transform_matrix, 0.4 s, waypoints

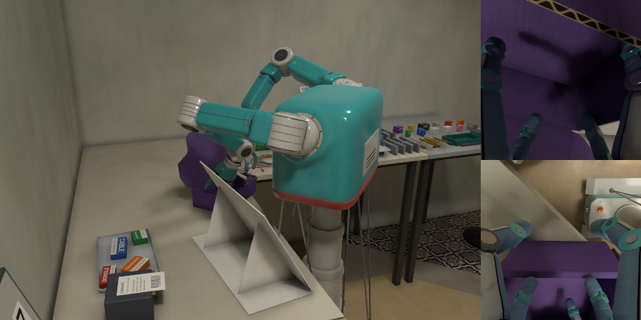R 422 -190 907, 0 3 -100, -71 71 2, 80, tips 0 -46 123, 46 0 123, 0 47 123, -47 0 123. L 430 12 885, 50 6 -86, -79 43 -43, 104, tips 0 77 121, 73 0 123, 0 -40 123, -39 0 124. Base. Camera -364 1275 1538, 45 -83 -34, -88 -47 -1
right matrix: -0.708 -0.706 -0.001 0.422 -0.706 0.708 0.034 -0.190 -0.023 0.024 -0.999 0.907; gripper: 0.080; thumb: 0.000 -0.046 0.123; index: 0.046 0.000 0.123; middle: 0.000 0.047 0.123; ring: -0.047 0.000 0.123
left matrix: -0.343 -0.795 0.501 0.430 -0.903 0.426 0.058 0.012 -0.260 -0.432 -0.863 0.885; gripper: 0.104; thumb: 0.000 0.077 0.121; index: 0.073 0.000 0.123; middle: 0.000 -0.040 0.123; ring: -0.039 0.000 0.124
base: 0.000 0.000 0.000

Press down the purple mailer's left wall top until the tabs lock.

right matrix: -0.711 -0.703 -0.009 0.419 -0.703 0.711 0.004 -0.193 0.003 0.009 -1.000 0.896; gripper: 0.079; middle: 0.000 0.046 0.124; ring: -0.040 0.000 0.123
left matrix: -0.328 -0.802 0.499 0.431 -0.911 0.408 0.058 0.007 -0.250 -0.436 -0.865 0.896; thumb: 0.000 0.078 0.121; index: 0.074 0.000 0.123; middle: 0.000 -0.041 0.123; ring: -0.041 0.000 0.123
